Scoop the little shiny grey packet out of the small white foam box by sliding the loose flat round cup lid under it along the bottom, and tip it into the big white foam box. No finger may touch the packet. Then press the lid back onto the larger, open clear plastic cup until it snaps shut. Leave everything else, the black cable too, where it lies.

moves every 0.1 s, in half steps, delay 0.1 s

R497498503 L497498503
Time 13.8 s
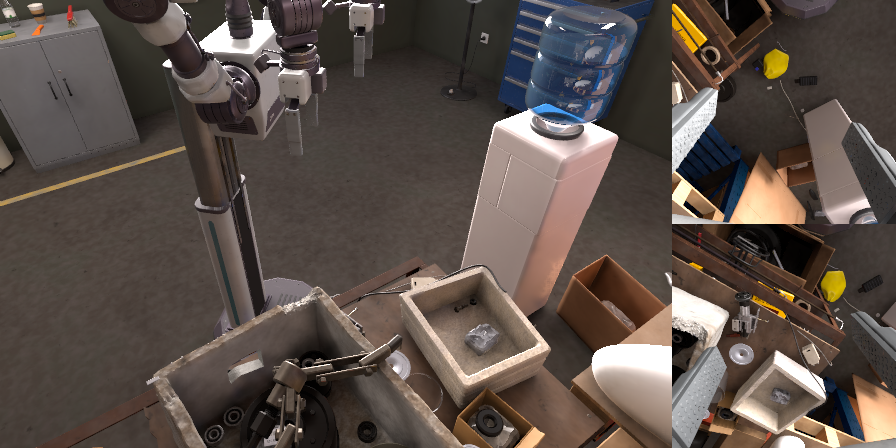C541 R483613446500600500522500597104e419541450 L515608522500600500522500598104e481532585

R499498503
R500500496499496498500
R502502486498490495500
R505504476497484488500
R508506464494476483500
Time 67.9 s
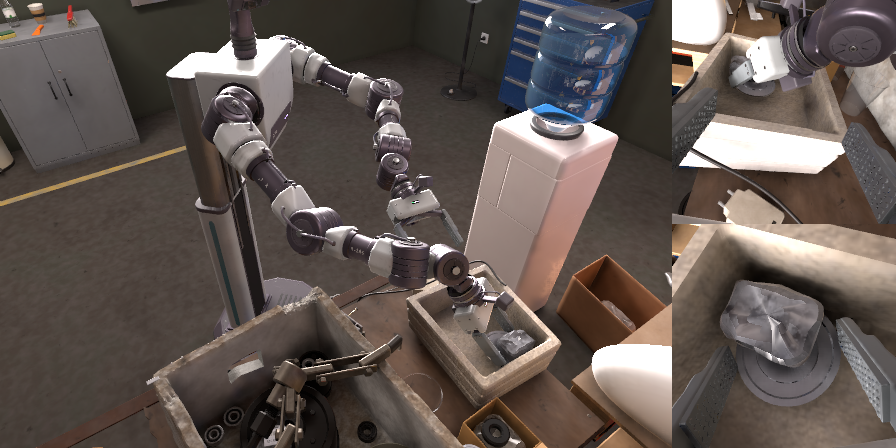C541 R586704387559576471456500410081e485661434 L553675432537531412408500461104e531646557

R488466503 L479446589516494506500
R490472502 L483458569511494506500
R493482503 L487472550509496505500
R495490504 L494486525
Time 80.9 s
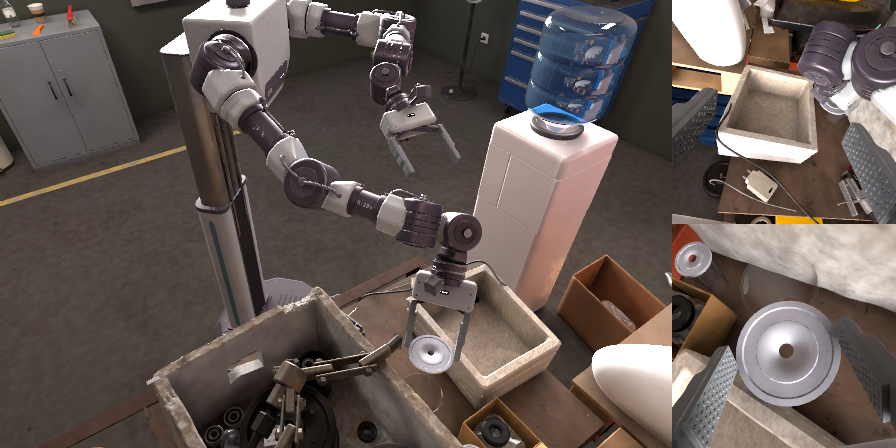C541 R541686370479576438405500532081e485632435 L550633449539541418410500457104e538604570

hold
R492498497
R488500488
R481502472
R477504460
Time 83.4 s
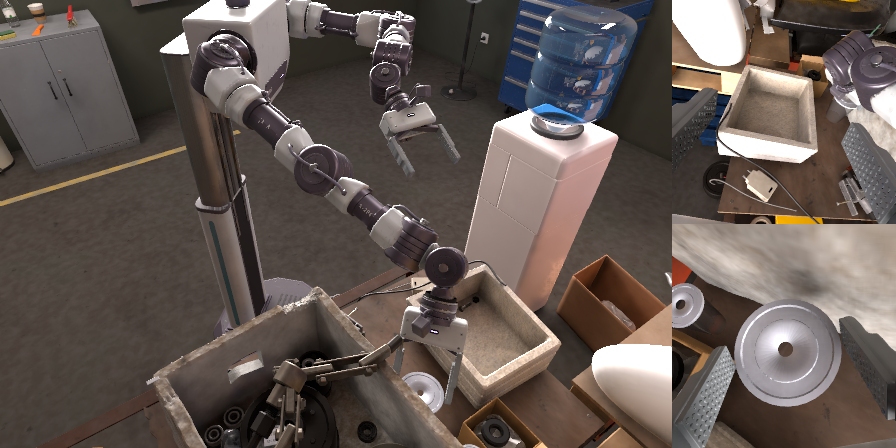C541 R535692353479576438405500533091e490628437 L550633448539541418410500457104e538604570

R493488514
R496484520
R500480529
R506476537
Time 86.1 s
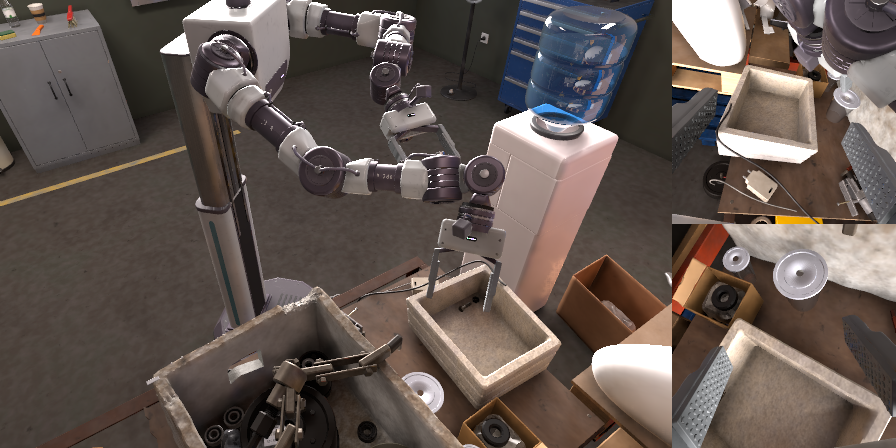C541 R553663382479576439405500533091e493629440 L550633449539541418410500457104e538604570

hold
hold
hold
hold
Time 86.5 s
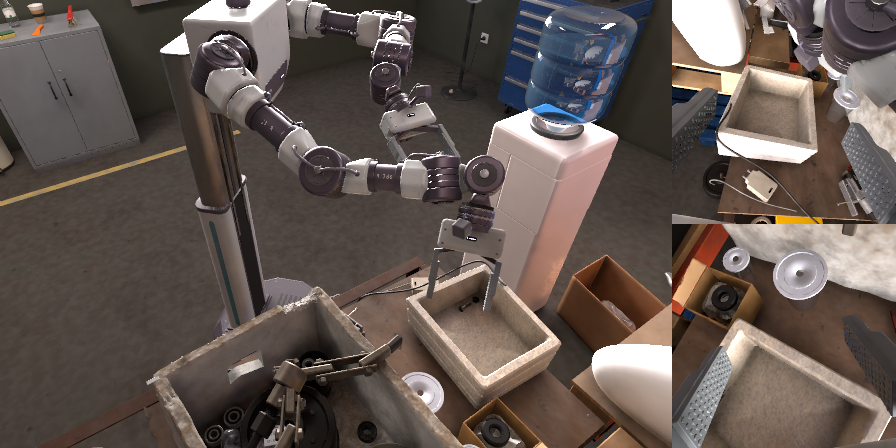C541 R553663382479576439405500533091e493629440 L550633449539541418410500457104e538604570

done
